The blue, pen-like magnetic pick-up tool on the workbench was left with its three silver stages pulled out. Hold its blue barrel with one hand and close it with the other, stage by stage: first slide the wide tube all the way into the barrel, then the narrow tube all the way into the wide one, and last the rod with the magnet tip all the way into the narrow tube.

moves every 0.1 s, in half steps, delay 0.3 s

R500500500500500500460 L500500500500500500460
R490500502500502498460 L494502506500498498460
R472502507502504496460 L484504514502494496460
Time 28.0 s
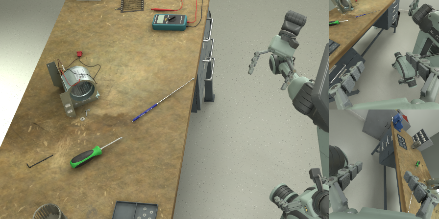C548 R563854585451552430414459530116e589901657 L568847469471564571589491544116e642869403

R448506511504508492460 L473508527504488496500
R426508516504512488460 L463512537504484494460
R413508520504514486460e520468511 L453516545506482490460
R403508525506516484460e516456516 L445518554506478490460
R401508525506518484464 L441518556506476490460
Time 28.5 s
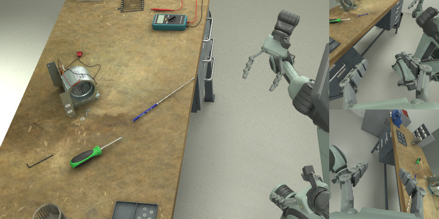C548 R552855587451557434413464534077e589899658 L563849474468564570585487551083e638868404

R399508525506518486500 L440518558508474488461
R397508525508518486500 L440520560508474488500
R399508525508518486500 L442520558508474490500
R399508523506518484500 L442518558508474490500
R399510523506518484500e446458493 L440518558508474488500
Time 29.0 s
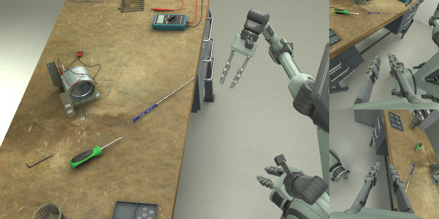C548 R525857594452568445414475544027e587887661 L547854490460564566569474567015e627865408

R397510525506518486500e438466488 L440518558508474488500
R397508525506518486500 L440518558508474490500
R399508523508518486500 L440518558508474490500
R399508523508518486500 L440518558508474488500
R399510523506518484500 L440520558508474488500
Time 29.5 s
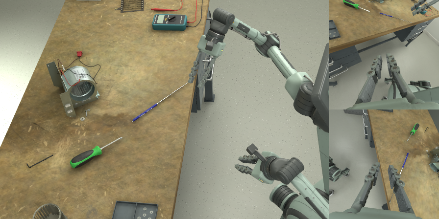C548 R497859601456578455418486556027e571875658 L531860506453565559548462579015e613860416

R399512523506518484500 L440518558506474490500
R399518521508520486500 L440518558506474490500
R400526517508520486500 L442518558508474490500
R414542506508518486500 L445518554508476490500
R436560496506516486500 L449516545506480490500
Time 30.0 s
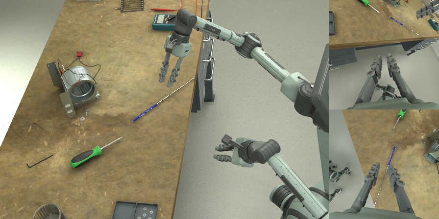C548 R470863607464587467427495568027e551868648 L514865522447567551523453585015e599853430

R460558491504512490500 L461512537506484492500
R478546491504508496500 L471508527504486496500
R490528492 L482504514502490498500
R496510496500502500500
L498500500
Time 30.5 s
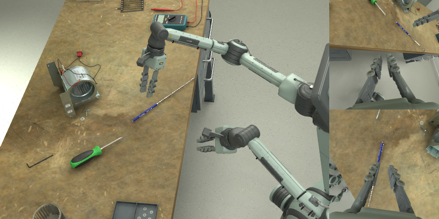C548 R454876607471592475436500577027e541867640 L502869534444570545504448585015e589850444

R500498498500500500500
hold
R502508494
R506520482
R505534472
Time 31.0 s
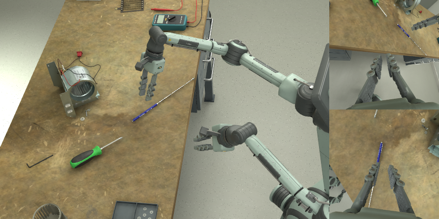C548 R454878606471592476436500577027e541867640 L501869535444570545502447585015e589850445

R503544466
R499544472
R494538482
R494524492
hold
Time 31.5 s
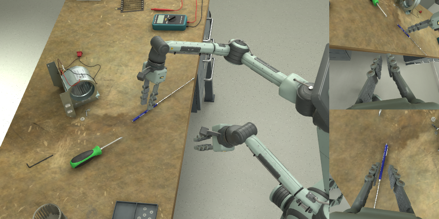C548 R454887599471592476436500577027e543868642 L501869535444570545502447585015e589850445

hold
R498508498500500500490
R498508498500500500490
R498508498500500498490
hold
R498508498500498498482
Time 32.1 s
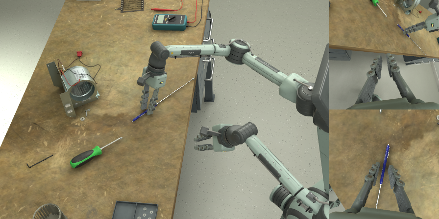C548 R454889598470592476436500577027e544868643 L501869535444570545502447585015e589850445

hold
R500508498500500500500
hold
hold
R498506500
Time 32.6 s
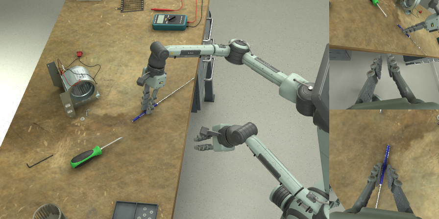C548 R454889598470592475436500577016e543868643 L501869535444570545502447585015e589850445

hold
hold
R498490500
R498476496500502498500
R505464474496510498500
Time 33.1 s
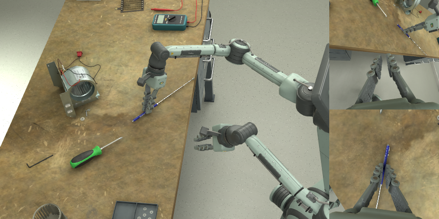C548 R454889598470592475436500577007e544868643 L501869535444570545502447585015e589850445

R511464448494518498500e486492484
R512472428492526496500e484492482
R514480418488530496500e483492480
R516484414486530496500
R516484416486530494500
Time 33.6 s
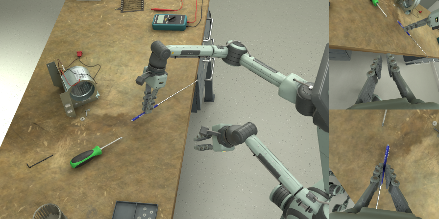C548 R455882588469592475447505585007e539867639 L501869535444570545502447585015e589849445

R516484416486530494500
R516484416486532496500
R516484414488532496500
R516484416488530494500
R514484422488528494500
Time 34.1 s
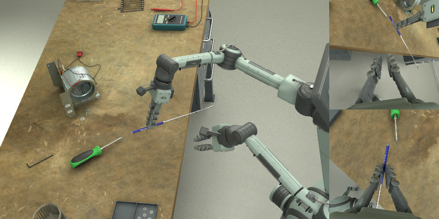C548 R460877564465590474474518595007e533866632 L501869535444570545502447585015e589850445

R512486428488526496500
R511490446490520498500 L496504504
R507494464492514498500 L492510506
R504496482 L490512508500500498500
L490510506
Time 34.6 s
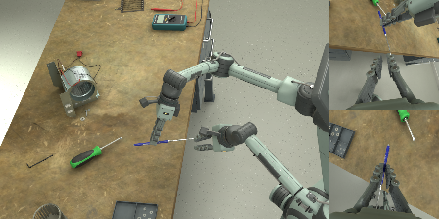C548 R463873544461589474499528596007e525865621 L501869535444570545502447585015e588850445

R500500500500500500500
hold
R500500500
hold
L498502502
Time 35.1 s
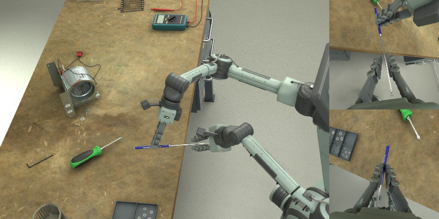C548 R464873542461588473502530595007e524864620 L499871536444570545502447585015e587851447

L490512510
L484522516500498500500
L486522516
L490514510
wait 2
L500500498500500500485
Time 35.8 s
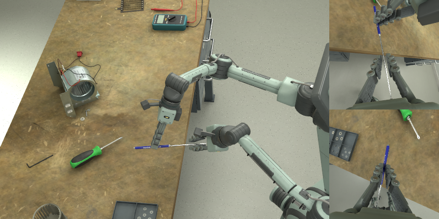C548 R464873542461588473502530595007e524864620 L496876539444570544501447585015e585852450

hold
hold
L500500500
hold
hold
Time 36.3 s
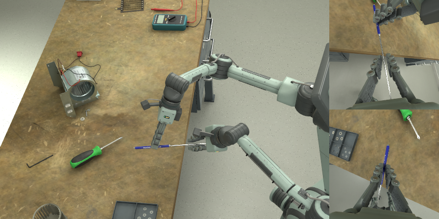C548 R464873542461588473502530595007e524864620 L496876539444570544501447585008e585852450

hold
hold
L488500500
L472500501
L456502501
L446502501
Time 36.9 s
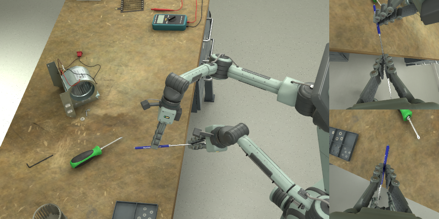C548 R464873542461588473502530595007e524864620 L496876539444570544501447585002e585852451

L448502501
L454502501
L466500501
L478500503
L488500502
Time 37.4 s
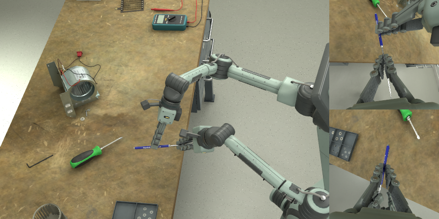C548 R463873542461588474502530595007e524864620 L483876540445570544501447585002e580854461

R506498498500500498500
hold
hold
L494500498500498500510
R506500496 L494500498500498500509
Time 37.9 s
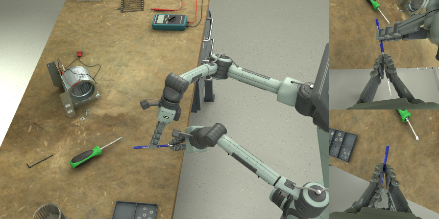C548 R463873542460588474503529596007e524864620 L480876540445570544501447585002e580854463

hold
hold
hold
hold
hold
hold
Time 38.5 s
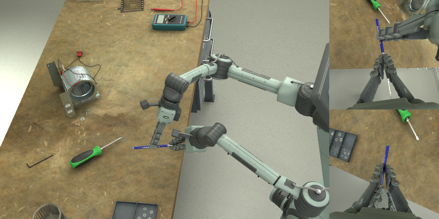C548 R463873542460588474503530595007e524864620 L480876540445571544500448585007e580854464

L514500500
L534500499
L556498498
L572498500
L564500498
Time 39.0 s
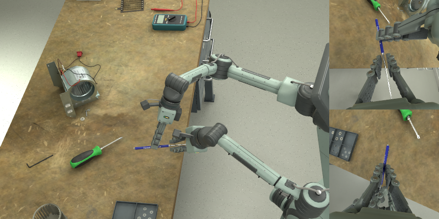C548 R464873542461588474503530595007e524864620 L484876540444570544500447585015e581854461

L540500499
L518500500
hold
L500500500
hold
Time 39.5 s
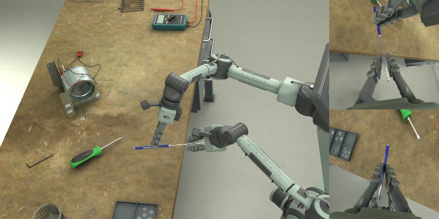C548 R463873542461588474503530595007e524864620 L496876540444570544500447585015e585852451

hold
L500498500500500498500
L500496500500500496485
hold
hold
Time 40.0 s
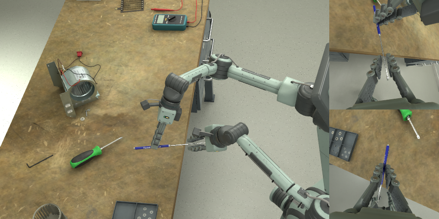C548 R464873542461588474503530595007e524864620 L496876540444571544500447585015e585852451

hold
hold
hold
hold
hold
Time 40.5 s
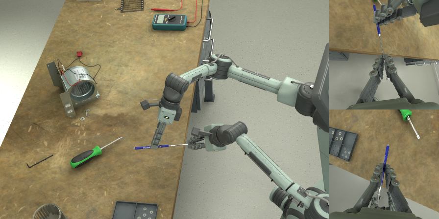C548 R464873542461588474503530595007e524864620 L496875540445571544499447585002e585852451

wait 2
L488500500
L474500501
L458502501
L448502501
L448502501
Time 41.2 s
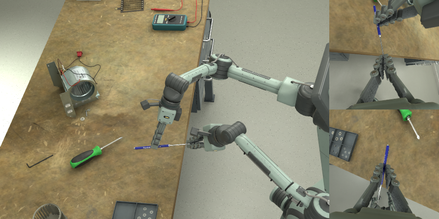C548 R463873542461588474503530595007e524864620 L493875540446572544499448585001e584852453

L454502501
L466502501
L478500501
L490500500
L494500500
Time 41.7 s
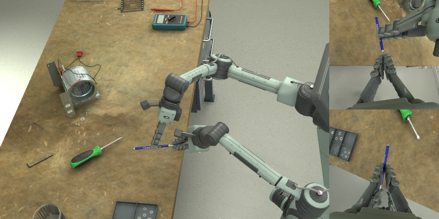C548 R463873542461588474503529596007e524864620 L481876540446572544499447585001e580853463

hold
hold
L494500500500500500510
L494500500500500500509
hold
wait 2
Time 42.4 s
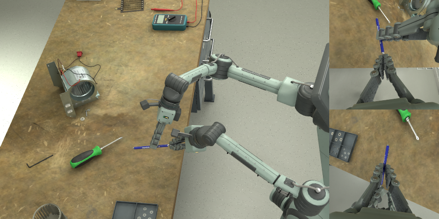C548 R463873542460588474503529596007e524864620 L480876540446572544499448585001e579853465

L502500500
L516500500
L538498497
L560496498
L576496498
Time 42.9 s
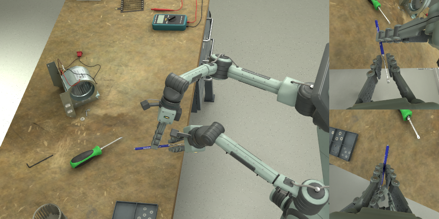C548 R464873542461588474503530595007e524864620 L480876540446572544499448585015e580853464

L570498500
L544500499
L518500500
R500500500
L502500500
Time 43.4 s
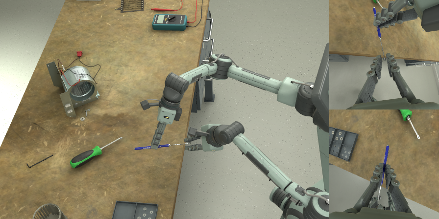C548 R464873542461588474503530595007e524864620 L496875540445571544500447585015e585851451

hold
hold
L500498500500500498500
L500494502500498496485
L500494502500498496500
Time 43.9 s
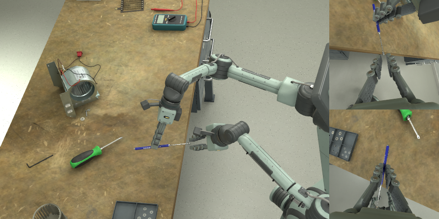C548 R464873542461588474503530595007e524864620 L497875540446572544499448585015e585851451

L500498502
hold
hold
hold
hold
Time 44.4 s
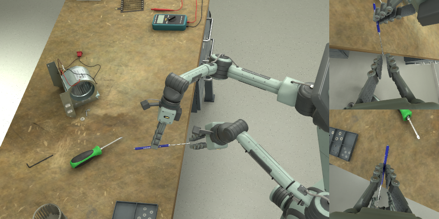C548 R464873542461588474503530595007e524864620 L497874540447573543497448585006e585850452

hold
L488502500
L474502501
L458504499
L450504499
L450504499
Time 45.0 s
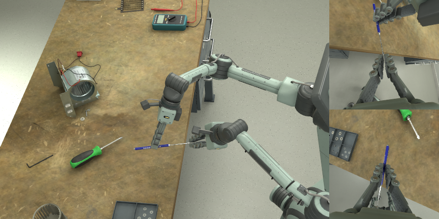C548 R463873542461588474503530596007e524864620 L495874540447573543497448585005e584851454

L456502501
L468502501
L478502501
hold
hold
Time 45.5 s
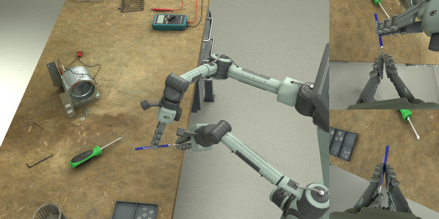C548 R463873542461588474503529596007e524864620 L483875540448573543497448585005e580852463

hold
L496500500500500502518
hold
hold
hold
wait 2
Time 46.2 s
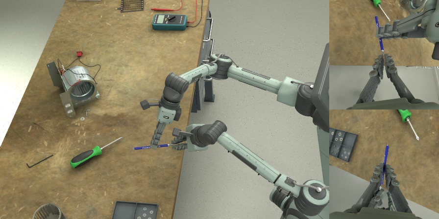C548 R463873542461588474503530595007e524864620 L481875540447573543498448585009e580853464

L508498498
L522494495
R498502508502498500500 L540486487
R497504522504492502500 L557476476
R493508542506484504500 L565470468
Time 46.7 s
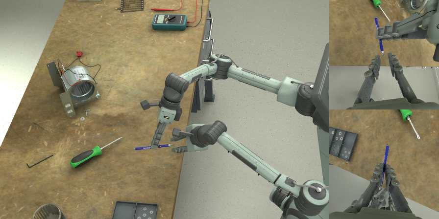C548 R464873542461588474503530595007e524864620 L483875540447573543498448585024e580852462

R490510562508478504500 L567466464
R486514574510474504500 L557470466
R484516582512470504500 L541478473
R484518586514468504500 L524486485
R484518588514468504500 L510494496500500498500
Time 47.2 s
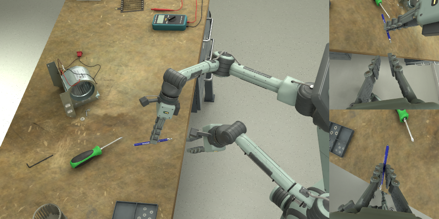C548 R462875553463589473489524596007e529866627 L498868532446572543498448585024e588848446

R484518588514468504500
R484518588514468506500
R484518588514468506500
R484516586512468504500 L500500500
R486520576512472504500
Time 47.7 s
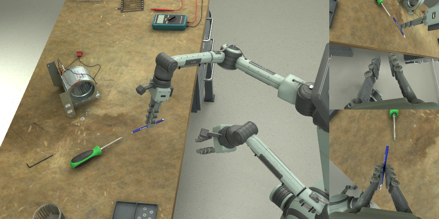C548 R457880577468591474460512591007e537867637 L503866530447573543497448585024e590847443

R490526562510478504500
R493528540508486504500
R496528516504494502500
R500522502
R502510500
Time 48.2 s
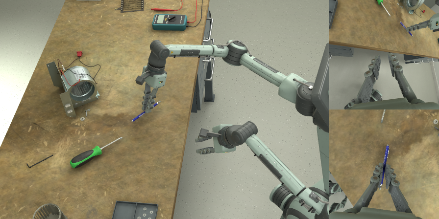C548 R454886597471592475438501578007e542868642 L503866530447573543497448585024e590847443

hold
R500502500
hold
R500502500500498500517
hold
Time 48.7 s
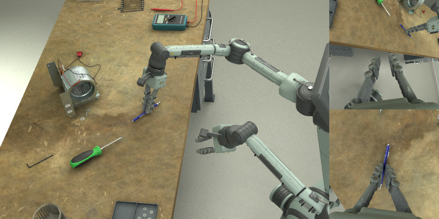C548 R454889598470592476437500577007e544868643 L503866530447573543497448585024e590847443

hold
hold
R498504500
hold
R500498500
R504488504
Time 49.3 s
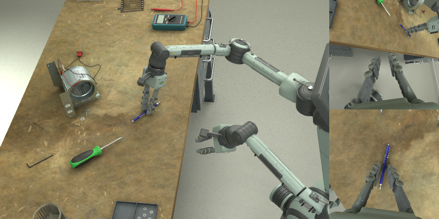C548 R454889598470592476436500577024e544868643 L503866530447573543497448585024e590847443

R508470508
R514452512
R518442514
R518442516
R516450514
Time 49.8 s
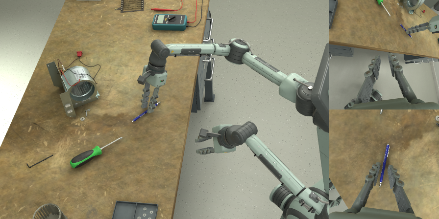C548 R455885599471592476436500577025e543868642 L503866530447573543497448585024e590847443

R512464510
R506478506
hold
hold
hold
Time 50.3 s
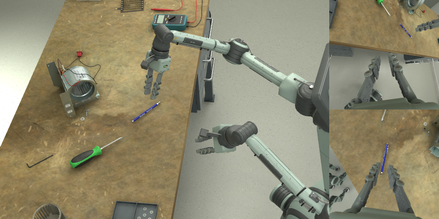C548 R460871603470592476436500577025e541866641 L503866530447573543497448585024e590847443

hold
hold
hold
hold
hold
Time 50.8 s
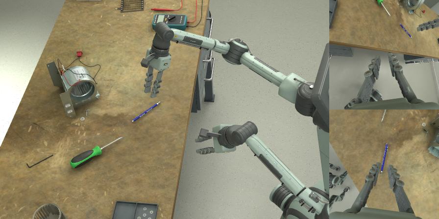C548 R460871603470592476436500577025e541866641 L503866530447573543497448585024e590847443

hold
hold
hold
hold
hold
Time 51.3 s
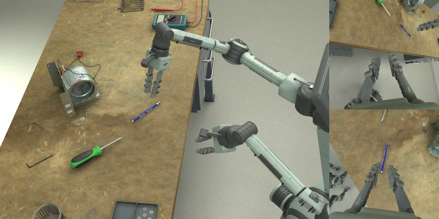C548 R460871603470592476436500577025e541866641 L503866530447573543497448585024e590847443

done
